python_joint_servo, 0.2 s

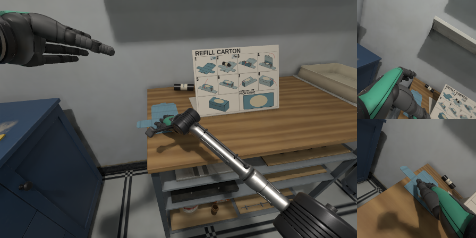R joints 59 4 -52 78 20 -65 26, 618 99 -14, 13 6 -99, 88 46 14, 28, tips 56 104 74, 26 141 100, 5 153 102, -17 145 98, -39 121 88. L joints 55 43 -2 144 37 -102 109, 480 207 367, 71 -59 -39, -65 -76 -4, 96, tips 15 12 123, 21 -106 124, 4 -106 125, -13 -107 122, -28 -104 102. Torso joints 188. Base. Camera 178 10 426, 79 9 -61, 10 -99 -2
right.servo_j([1.029, 0.064, -0.913, 1.367, 0.348, -1.130, 0.461])
right.gripper.move(0.028)
right.move_thumb(0.056, 0.104, 0.074)
right.move_index(0.026, 0.141, 0.100)
right.move_middle(0.005, 0.153, 0.102)
right.move_ring(-0.017, 0.145, 0.098)
right.move_little(-0.039, 0.121, 0.088)
left.servo_j([0.967, 0.754, -0.028, 2.510, 0.651, -1.779, 1.908])
left.gripper.move(0.096)
left.move_thumb(0.015, 0.012, 0.123)
left.move_index(0.021, -0.106, 0.124)
left.move_middle(0.004, -0.106, 0.125)
left.move_ring(-0.013, -0.107, 0.122)
left.move_little(-0.028, -0.104, 0.102)
torso.move(0.188)
base.move(0.000, 0.000, 0.000)

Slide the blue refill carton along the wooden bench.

right.servo_j([1.013, 0.064, -0.919, 1.351, 0.334, -1.098, 0.464])
right.move_thumb(0.056, 0.104, 0.075)
right.move_index(0.027, 0.142, 0.098)
right.move_little(-0.040, 0.123, 0.085)
left.servo_j([0.965, 0.754, -0.027, 2.510, 0.652, -1.778, 1.908])
